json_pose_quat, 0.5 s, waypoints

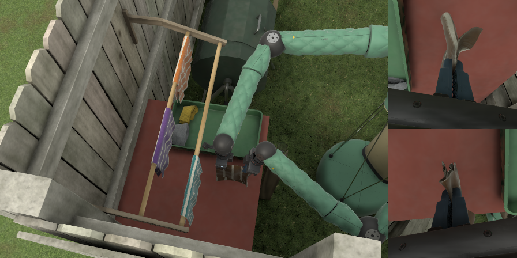R 953 -205 185, 8 11 -99, -58 -80 -14, 3. L 865 -142 188, 35 -9 -93, 56 82 13, 4. Base. Camera 1178 288 1820, -10 -40 -91, -91 41 -8
{"right": {"position": [0.953, -0.205, 0.185], "rotation": [0.065, -0.950, 0.306, -0.022], "gripper": 0.003}, "left": {"position": [0.865, -0.142, 0.188], "rotation": [0.184, 0.301, 0.936, 0.009], "gripper": 0.004}, "base": [0.000, 0.000, 0.000]}

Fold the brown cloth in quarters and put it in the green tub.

{"right": {"position": [0.952, -0.208, 0.186], "rotation": [0.066, -0.949, 0.306, -0.023], "gripper": 0.001}, "left": {"position": [0.864, -0.144, 0.189], "rotation": [0.185, 0.302, 0.935, 0.011], "gripper": 0.000}}
